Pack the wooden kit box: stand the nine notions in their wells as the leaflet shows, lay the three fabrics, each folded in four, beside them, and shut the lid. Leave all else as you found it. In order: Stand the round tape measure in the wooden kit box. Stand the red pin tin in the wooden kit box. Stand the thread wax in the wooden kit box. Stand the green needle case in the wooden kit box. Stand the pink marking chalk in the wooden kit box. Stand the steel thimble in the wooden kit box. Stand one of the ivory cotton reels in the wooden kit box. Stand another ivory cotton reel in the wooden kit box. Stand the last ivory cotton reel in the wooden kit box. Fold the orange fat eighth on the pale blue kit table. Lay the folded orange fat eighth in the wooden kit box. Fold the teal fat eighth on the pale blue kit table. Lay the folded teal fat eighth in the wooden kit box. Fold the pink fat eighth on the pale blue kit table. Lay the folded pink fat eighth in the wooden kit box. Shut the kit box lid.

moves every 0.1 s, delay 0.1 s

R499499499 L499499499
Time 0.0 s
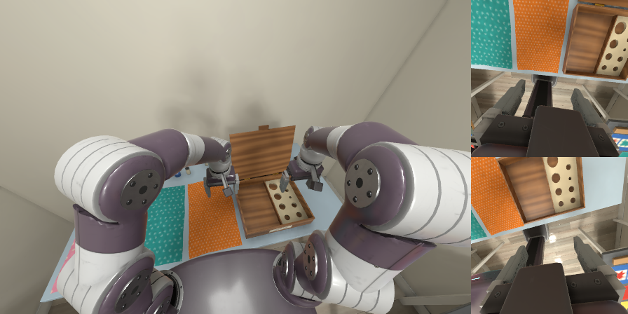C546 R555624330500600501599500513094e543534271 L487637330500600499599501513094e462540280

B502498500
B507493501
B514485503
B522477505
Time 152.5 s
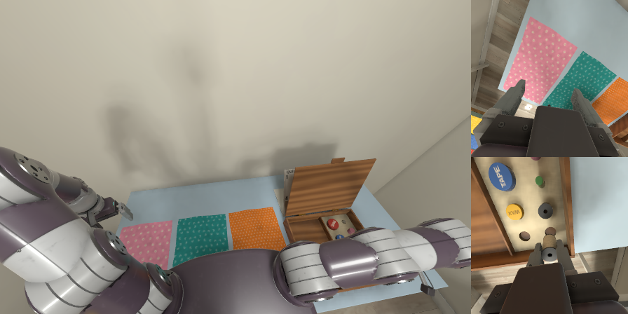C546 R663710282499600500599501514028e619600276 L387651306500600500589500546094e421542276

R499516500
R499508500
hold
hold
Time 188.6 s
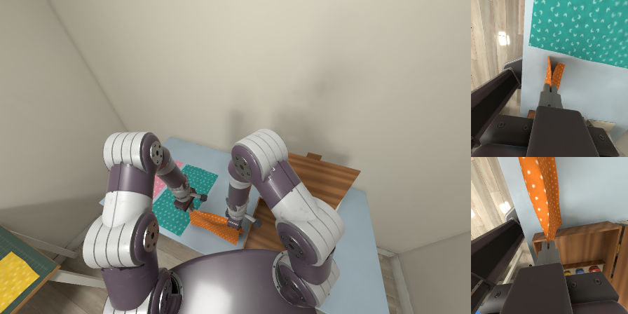C546 R499677313500600501537499593002e511554301 L445678330500600500537500593002e446557306

R495488485 L495488485
R498493491 L497494491
hold
hold
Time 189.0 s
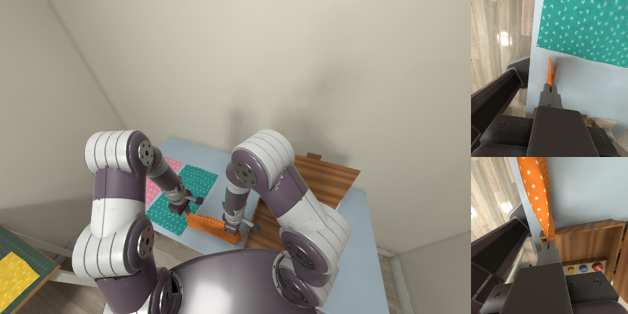C546 R498675310500600500537500593002e512551297 L443676327500600500537500593002e445554303

hold
hold
hold
L501499498
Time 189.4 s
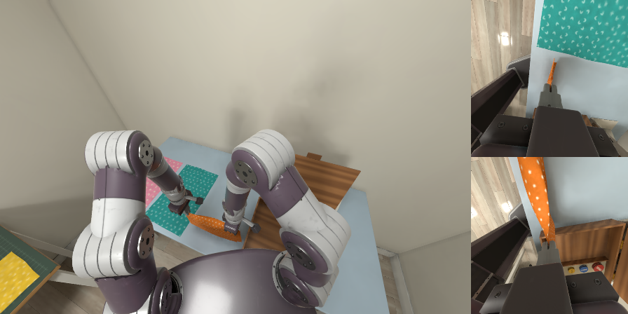C546 R498675310500600500537500593002e512551297 L443676327500600500537500593002e445554303

hold
hold
L501499499
hold
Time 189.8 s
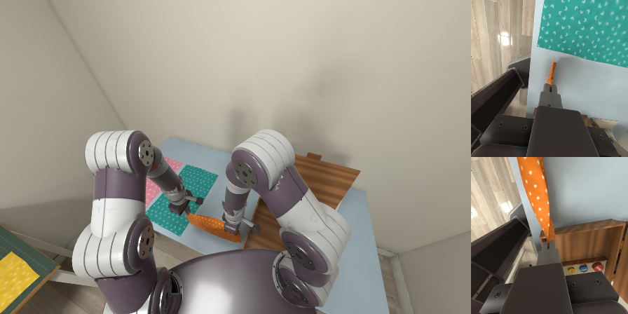C546 R498675310500600500537500593002e512551297 L444676327500600500537500593002e445554303

hold
hold
hold
hold
hold
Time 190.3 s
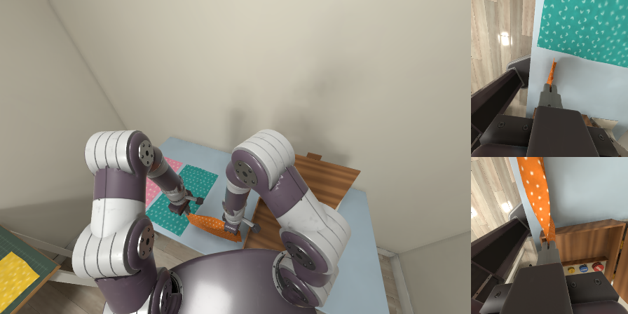C546 R498675310500600500537500593002e512551297 L444676327500600500537500593002e445554303

hold
hold
R499491497 L500490497
R499483496 L499482495
R499478494 L499478494
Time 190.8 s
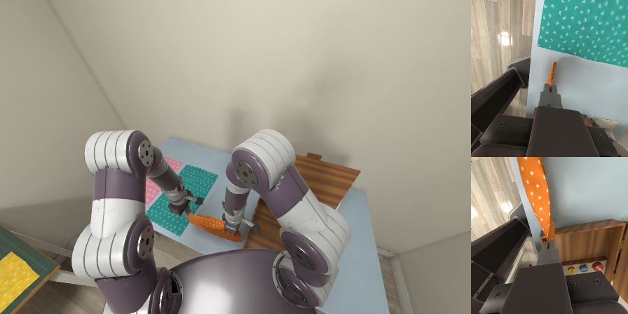C546 R498671309500600500537500593002e514548294 L443673326500600500537500593002e445551299

R499480494 L499479494
R499488496 L499487496
R500496499 L500495499
hold
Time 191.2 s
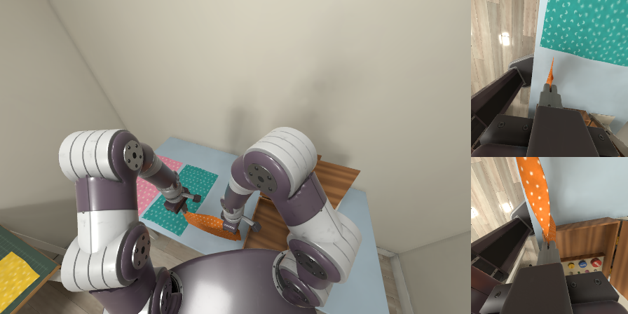C546 R497666309500600500537500593002e517545291 L443667326500600500537500593002e445547296

hold
hold
hold
R501499498
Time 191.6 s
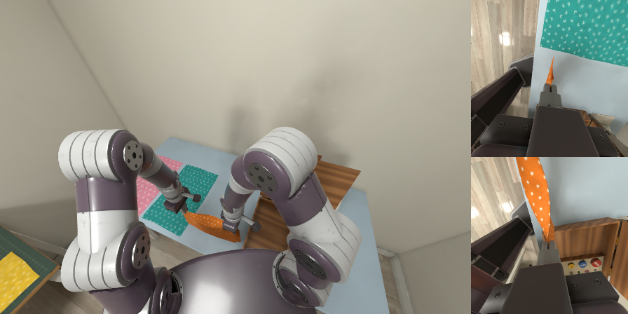C546 R497666309500600500537500593002e517545290 L443667325500600500537500593002e445547295

R501499498
hold
hold
hold
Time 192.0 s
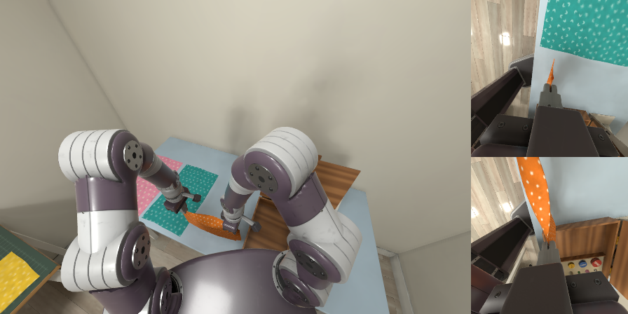C546 R497666308500600500537500593002e517545290 L443667325500600500537500593002e445547295

hold
hold
hold
hold
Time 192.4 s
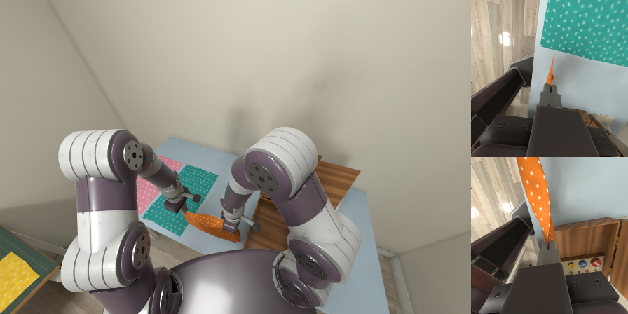C546 R497666308500600500537500593002e517545290 L443667325500600500537500593002e445547295

hold
hold
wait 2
R502506503 L502507503
R504514507 L504515508
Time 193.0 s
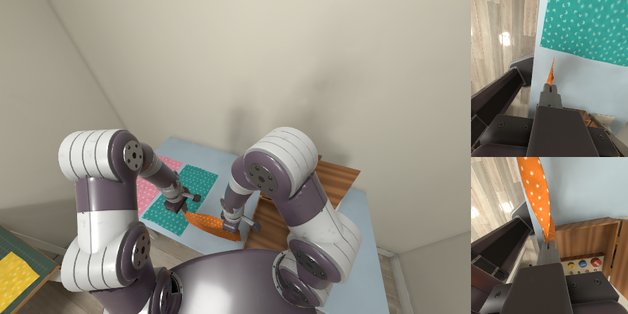C546 R498668310500600500537500593002e516546292 L443669327500600500537500593002e445548297

R506522514 L506522514
R508526519 L508525519
R510527522 L510526522
R511526523 L511526524
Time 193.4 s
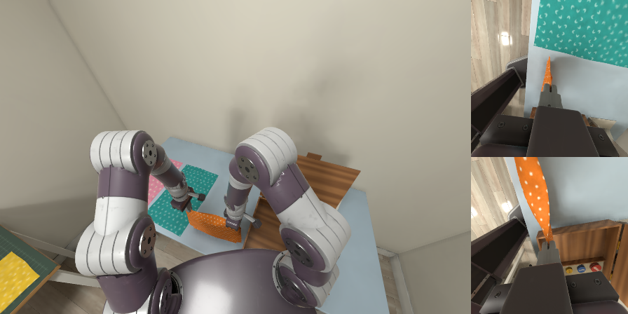C546 R501679317500600499537501593002e513553302 L447680334500600499537501593002e447557307

R511525524 L511525524
R511524523 L510524524
R511524523 L510524525
R510524524 L511524525
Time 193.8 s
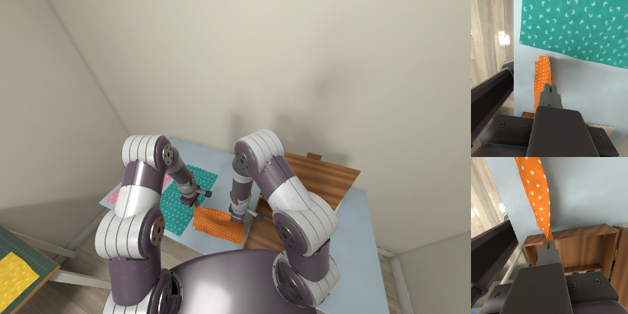C546 R505689328500600499537501593002e513563314 L450691345500600499537501593002e450568316

R510525524 L511523524
R510525524 L510524524
R510524524 L510524525
R510524525 L511524525
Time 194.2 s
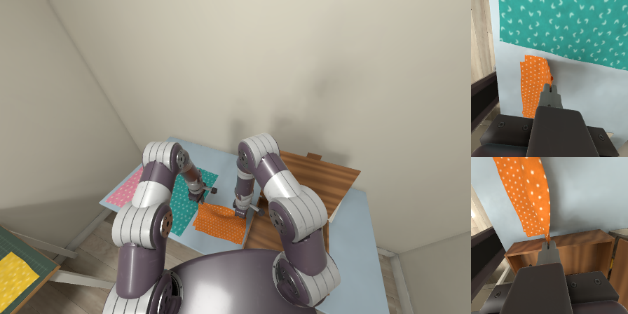C546 R509699337500600499537500593002e515574323 L454700354500600499537501593002e453580323

R510524525 L511523525
R510524524500500501500 L510524524
R510524524 L510524524
R510524524 L510524524
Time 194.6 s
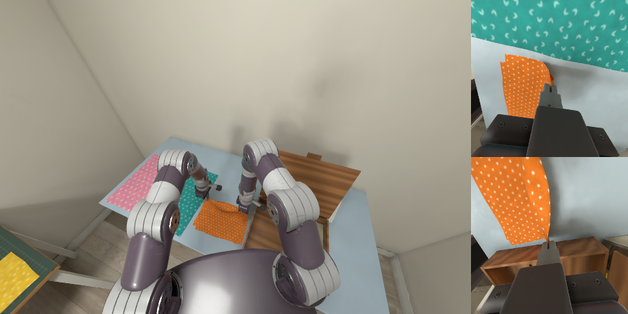C546 R513710347499600499537501593002e519585331 L458711364500600499537501593002e455594328

R510525524 L510524525
R510524524 L510523525
R509522522 L509522523
R508519520 L508519520
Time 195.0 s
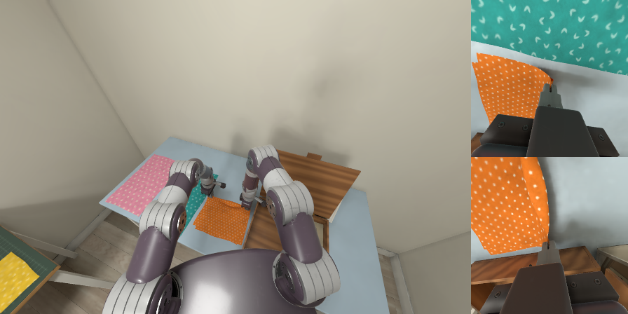C546 R517721358499600499537501593002e523597337 L463722375500600498537502593002e457610331

R506517516 L507516516
R505514513 L505514513
R504511511 L504511511
R503508508 L503508508
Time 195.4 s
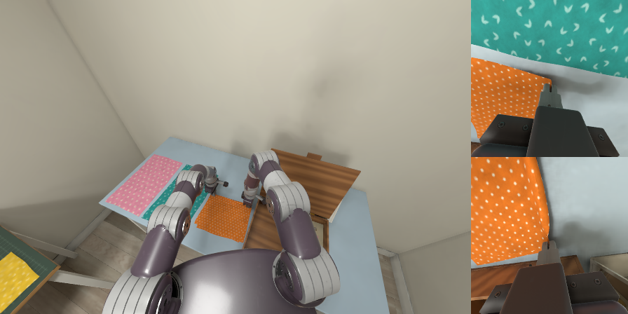C546 R519727363499600499537501593002e525605339 L465727381500600499537501593002e458623330

R502504504 L502504504
hold
hold
hold
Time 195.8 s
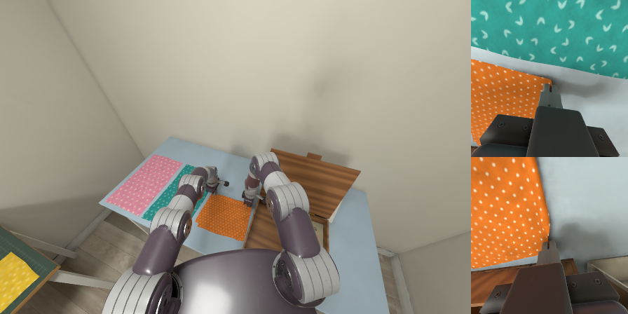C546 R520728365500600499537501593002e526606340 L465729382500600499537501593002e459626330

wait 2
R499500500 L499499499
L499498499
L499498499
R499499499
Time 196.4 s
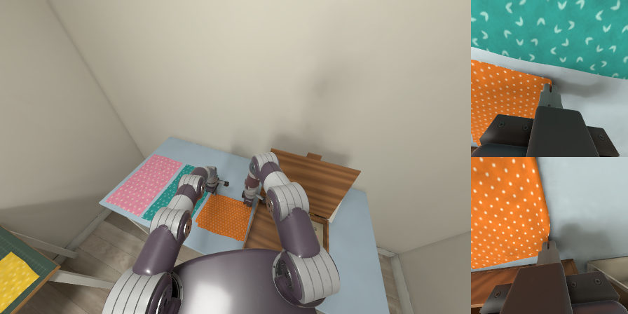C546 R520728365500600499537501593002e526606339 L465729382500600500537500593002e459625330

hold
hold
L500499499500500500524
hold
hold
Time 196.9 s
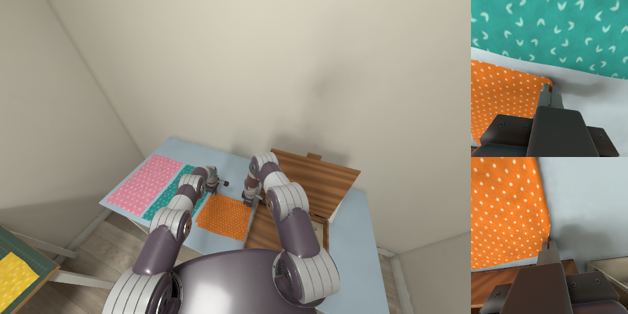C546 R520728365500600499537501593002e526606339 L465729382500600499537501593026e458626330

L499499498
L500495499
L500488500
L500481499
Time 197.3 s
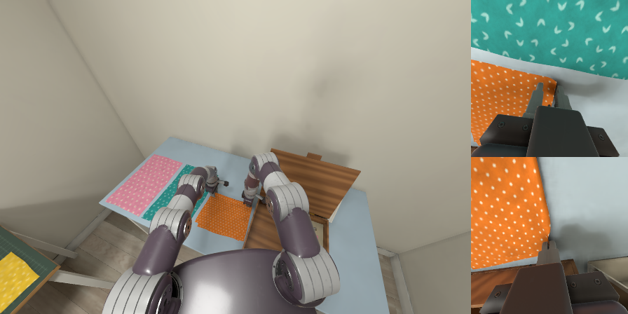C546 R520728365500600499537501593002e526606339 L465727383500600500537500593026e459624330

L498475495
L493476485500500500503
L485486470
L480495459
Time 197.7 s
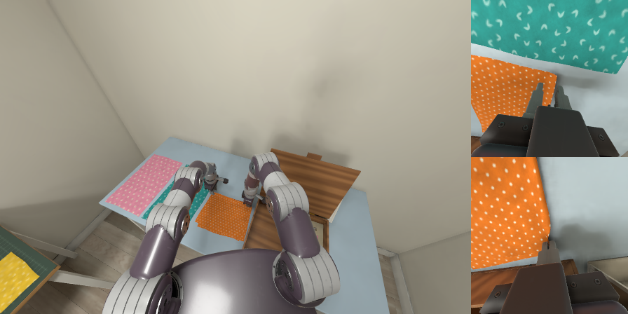C546 R519728365499600499537501593002e526606339 L462719377500600500537500593029e457609331

L478499454
L478500455
L478501456
L479501457500500500504
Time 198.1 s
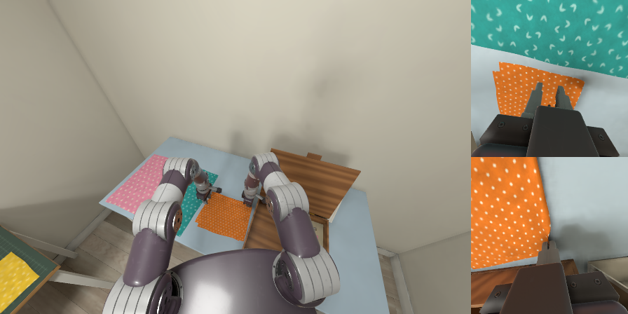C546 R520728365499600499537501593002e526606340 L454718361500600500537500593029e452598329

L481501460
L484500467
L487500474
L492500482
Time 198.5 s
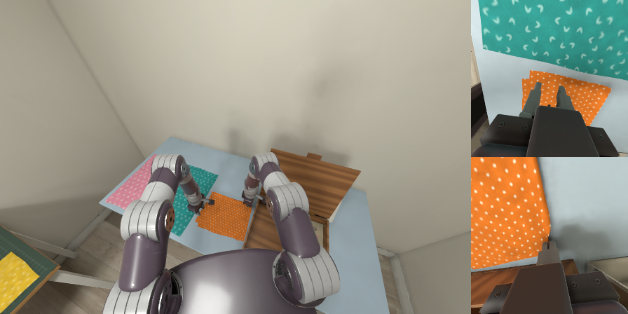C546 R520728365500600499537501593002e526606340 L447719346501600501537499593033e447594326

L496500491
hold
hold
hold
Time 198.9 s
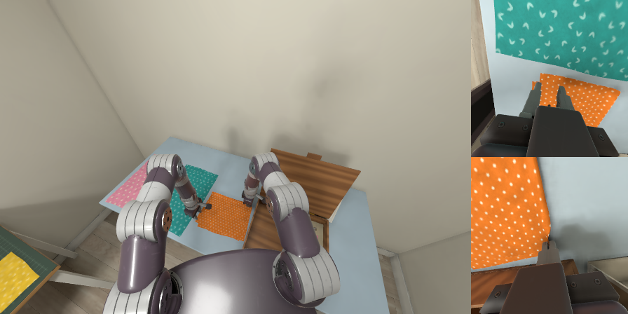C546 R520728365500600499537501593002e526606340 L445719343500600500537500593033e446594326

hold
hold
L501499499
hold
hold
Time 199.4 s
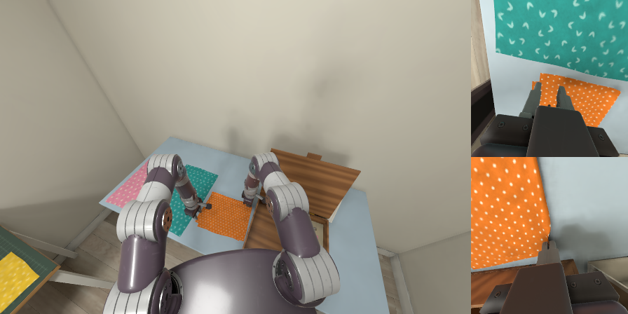C546 R520728365500600499537501593002e526606340 L446719343500600500537500593033e446594326

hold
L499507499
L497515499
L496521498500499501500
Re500501499 L496522498e498522508
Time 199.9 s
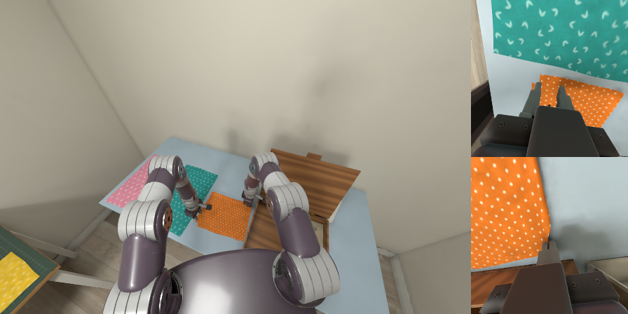C546 R520728365500600499537501593002e526606340 L445724343500600500537500593033e445599327

L498520498
L499515499
L500510499
L500505499
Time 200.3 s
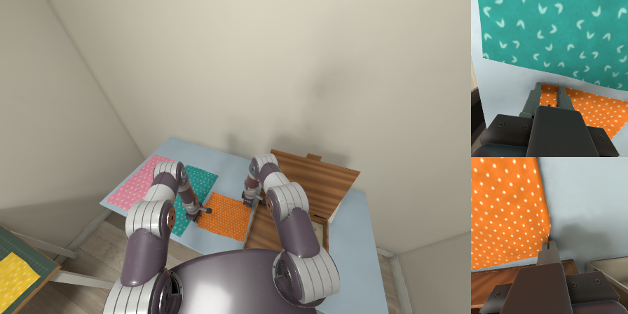C546 R520729365500600499537501593002e526607339 L444732342500600500536500593033e445606329

L500504499500500500490
L500504499500500500490
L500504499500500500490
L500504499500500500490
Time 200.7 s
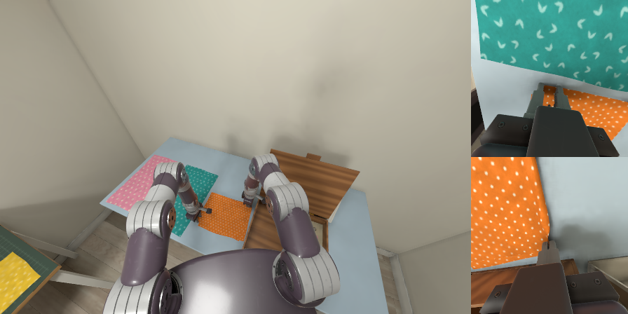C546 R519729365499600499537501593002e526608340 L444732343500600500536500593024e444606330

L500504498500500500490
L500504499500500500492
L500504499500500500494
hold
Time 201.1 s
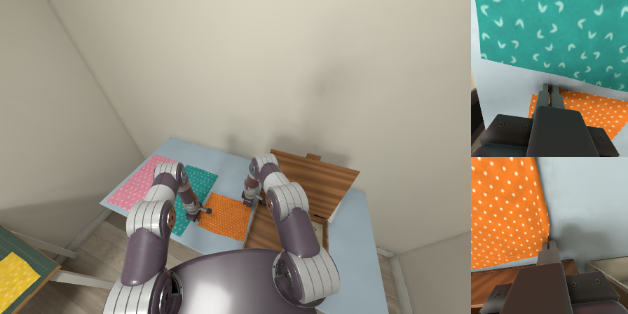C546 R519729365500600499537501593002e526608340 L444732343500600500536500593002e444606330

R500499500
hold
hold
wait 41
L500499497
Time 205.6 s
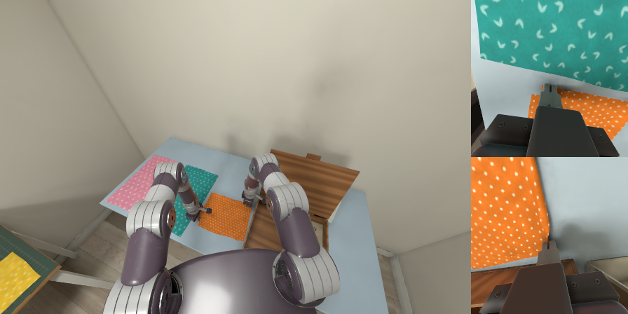C546 R520729365499600499537501593002e526608340 L444732343500600500536500593001e444606330

L501493495
L503489493
L504487490
L504491489
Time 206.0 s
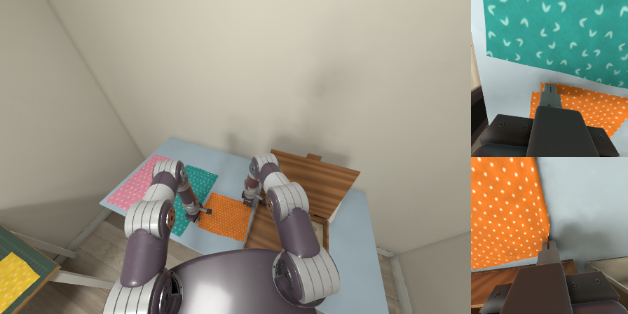C546 R520729365500600499537501593002e526607339 L445728339500600500536500593000e445602328

L504494490
hold
L501499498
hold
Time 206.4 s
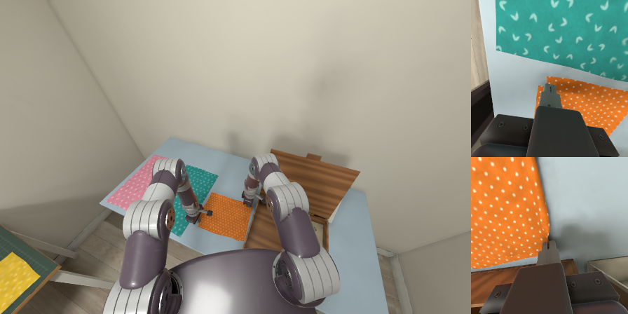C546 R520729365500600499537501593002e526607339 L446727337500600500536500593000e446601328

L500499498
L500499499500500500514
L498499503
L497500508500500500532
L496502513
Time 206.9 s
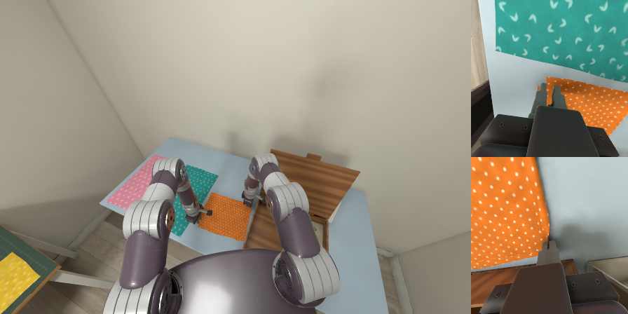C546 R520729365500600499537501593002e526607340 L445727339500600500536500593038e446601328

L496504515
L497508511
L498511504
L500510500
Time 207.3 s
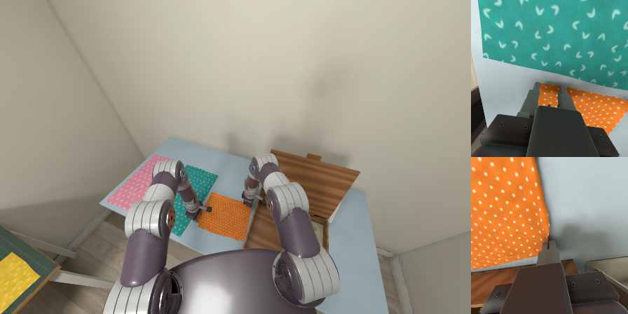C546 R520729365500600499537501593002e526607339 L444732343500600499536501593038e445605329

L500507500
hold
hold
hold
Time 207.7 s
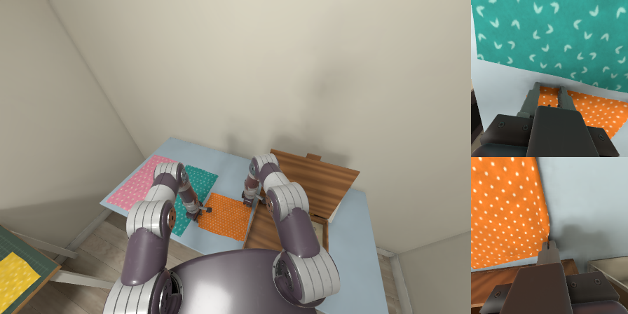C546 R520729365499600499537501593002e526607340 L444732344500600500536500593038e444607330

L500502499500500500490
L500502499501500500490
L500502499501500500490
L500502498500500500490
